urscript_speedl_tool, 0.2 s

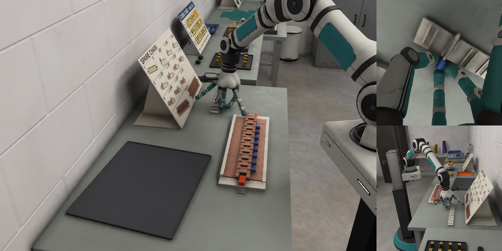R 135 686 1354, -9 99 -5, 60 10 80, 17, tips 0 -17 147, 110 -36 132, 10 13 147, -10 13 147, -112 -37 129. Base. Camera 703, -1 50 87, 100 2 0

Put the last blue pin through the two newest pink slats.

speedl(in_tool([0.000, 0.000, 0.000, 0.00, 0.00, 0.00]), a=5)
rq_move(239)
set_thumb([0.000, 0.021, -0.001])
set_index([0.000, 0.000, 0.000])
set_middle([-0.016, -0.016, 0.004])
set_ring([0.018, -0.019, -0.001])
set_little([0.000, 0.000, 0.000])
set_base([0.000, 0.000, 0.00])
